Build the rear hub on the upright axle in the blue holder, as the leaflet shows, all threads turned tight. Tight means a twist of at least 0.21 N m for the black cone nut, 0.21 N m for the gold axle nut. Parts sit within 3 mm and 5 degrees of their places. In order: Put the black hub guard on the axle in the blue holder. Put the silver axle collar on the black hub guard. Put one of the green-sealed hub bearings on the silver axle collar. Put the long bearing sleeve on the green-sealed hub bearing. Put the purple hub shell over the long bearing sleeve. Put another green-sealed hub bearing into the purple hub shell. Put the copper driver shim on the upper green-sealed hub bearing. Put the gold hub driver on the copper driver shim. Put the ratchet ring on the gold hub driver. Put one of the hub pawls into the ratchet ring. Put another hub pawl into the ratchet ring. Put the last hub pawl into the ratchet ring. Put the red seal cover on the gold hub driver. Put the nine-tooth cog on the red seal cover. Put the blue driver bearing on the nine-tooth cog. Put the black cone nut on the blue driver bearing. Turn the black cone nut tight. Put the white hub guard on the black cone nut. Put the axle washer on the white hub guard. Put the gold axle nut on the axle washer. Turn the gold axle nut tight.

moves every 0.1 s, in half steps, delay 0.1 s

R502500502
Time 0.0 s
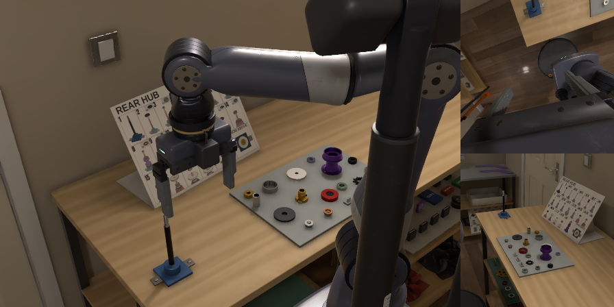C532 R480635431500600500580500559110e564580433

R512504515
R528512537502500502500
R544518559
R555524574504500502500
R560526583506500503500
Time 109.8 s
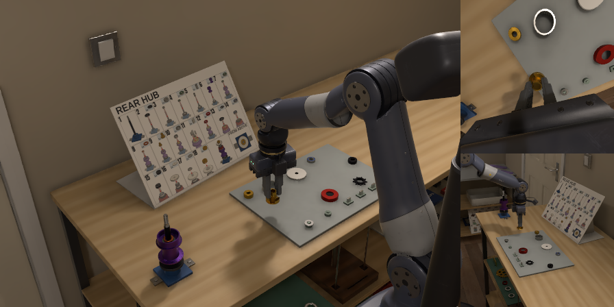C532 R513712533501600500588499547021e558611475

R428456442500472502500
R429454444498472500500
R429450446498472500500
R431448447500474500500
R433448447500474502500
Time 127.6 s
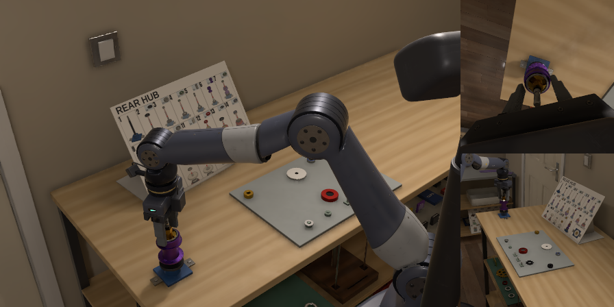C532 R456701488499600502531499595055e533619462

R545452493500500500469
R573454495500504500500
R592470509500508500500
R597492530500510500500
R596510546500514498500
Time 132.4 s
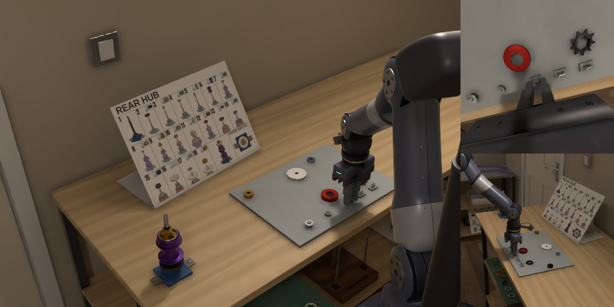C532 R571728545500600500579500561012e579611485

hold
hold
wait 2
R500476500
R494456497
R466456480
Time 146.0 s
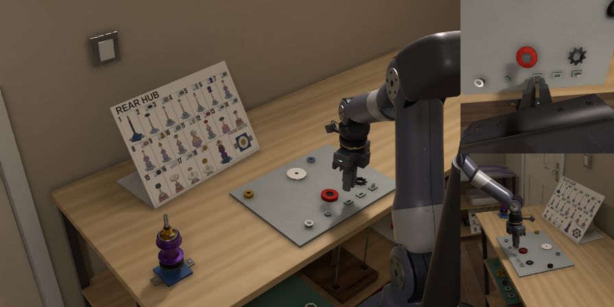C532 R565718545501600500560500580011e577608479

R427496464500464502500
R427496464500464502500
R427496464500464502500
R429494465500464500500
R429492465500464500500
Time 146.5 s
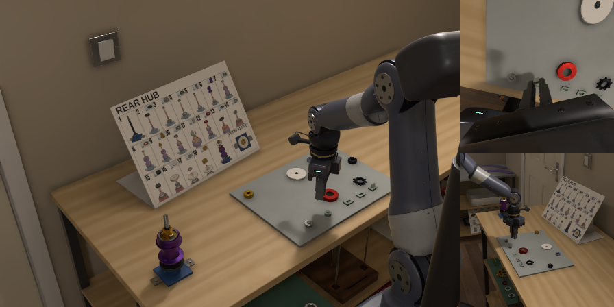C532 R545717535500600500529500596011e571607474

R429488467500464502500
R427484466500464502500
R427480466500464500500
R429478465498464500500
R429476465498464502500
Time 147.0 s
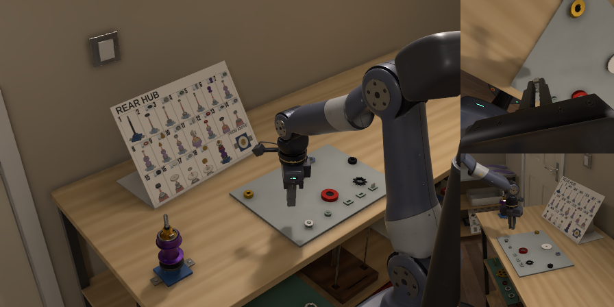C532 R525713526501600500495500600011e565607470

R429472465500464502500
R427468466500464502500
R429464467500464500500
R431460465500464500500
R429456465500464500500
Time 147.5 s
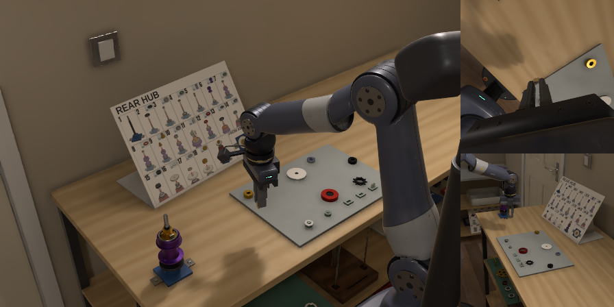C532 R505704517500600500461500592011e560607466

R429454467498464502500
R429454467498464502500
R429452465500464500500
R429454465500464500500
R429456467500464502500
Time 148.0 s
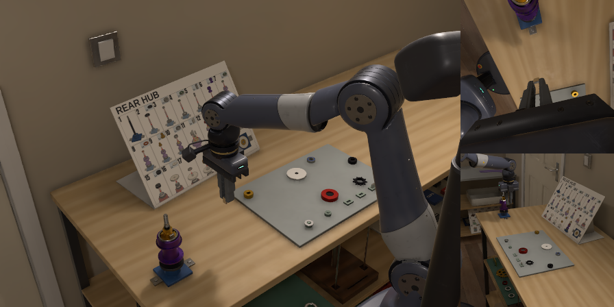C532 R482690506501600500429500571011e552610464

R429458467500464502500
R429462465500464500500
R429472465500464500500
R433482467498466502500
R443496472498472502500
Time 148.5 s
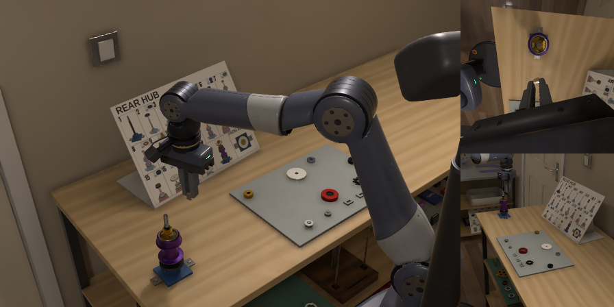C532 R464682498500600500411500546011e540615464

R458504480500478500500
R477504490500488500500
R494500495500496502500
hold
R504498500
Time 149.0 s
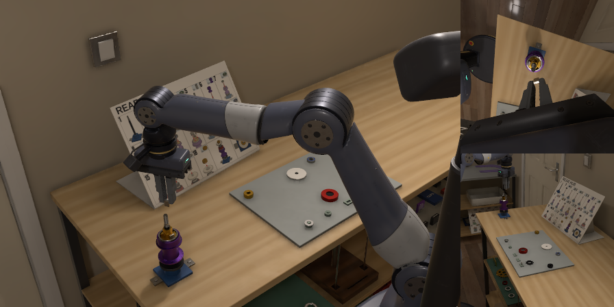C532 R456683494500600500406500533011e535618464

hold
hold
R504498500
R506498503
hold
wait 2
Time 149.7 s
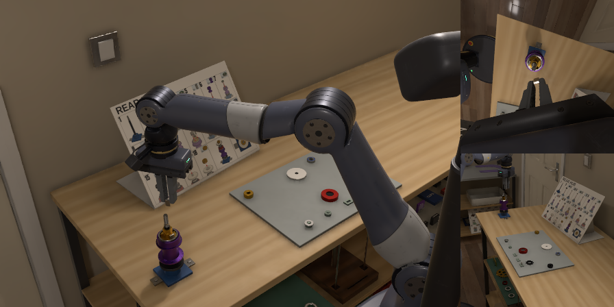C532 R457683494500600500406500533011e535618464

R502522498
R502544496
R502558496502498504500
R502560496503498508500
R502550496506500517500
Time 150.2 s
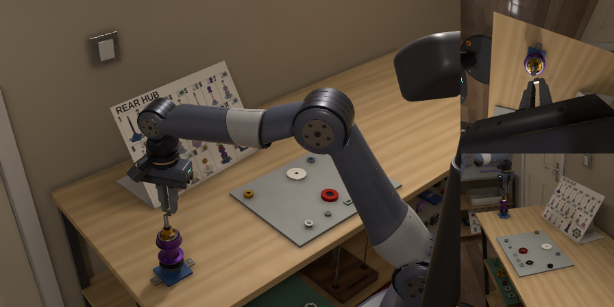C532 R457693494498600501405498532011e535618464

R502534496508500521500
R504518496505500515500
R502510498501500506500
R502502500
R506500501
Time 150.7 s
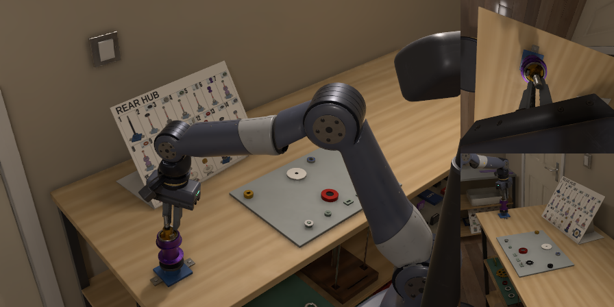C532 R456700493487599505406486532011e539615462

R504502500497500492500
R502502500495500485500
R500502502494500483500
R500502502494500483500
hold
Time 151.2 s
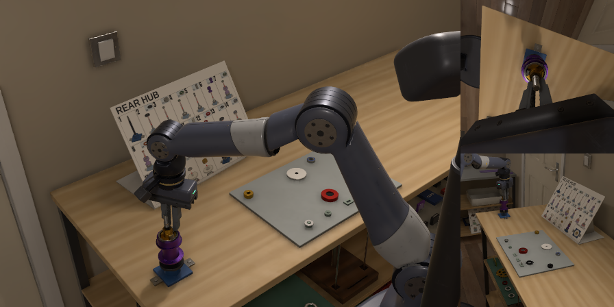C532 R456701493499600500405499533011e533620464

hold
hold
R504500500500504500500
R504502500500506500500
hold
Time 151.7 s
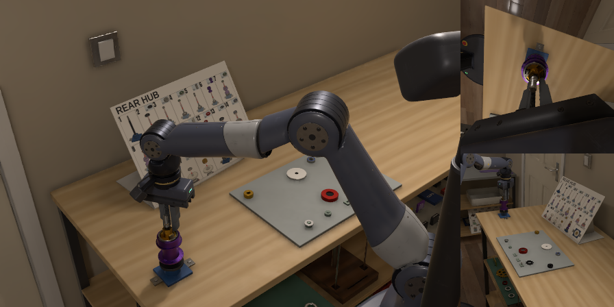C532 R457702493500600500406500535011e532620464

R502500498
hold
hold
R502500500500500500510
R502500500500500500508
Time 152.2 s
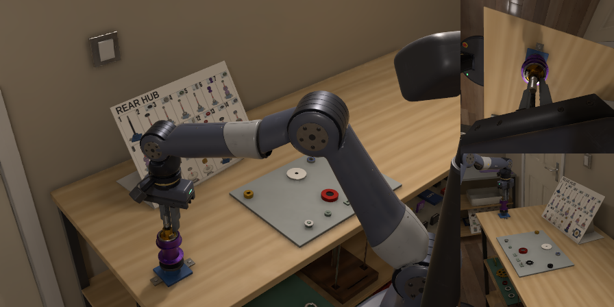C532 R456702493500600500406500535011e532620464

hold
hold
R504494502
R507476513
R513458526500502500505
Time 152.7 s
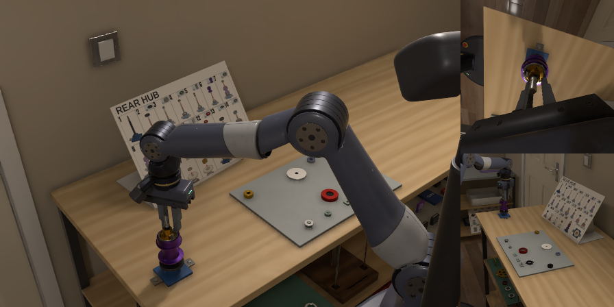C532 R457700494500600500406500535019e533620465

R532454545500506500500
R548458561500512500500
R566476559500522500500
R574498546500530500500
R578508538500536500500
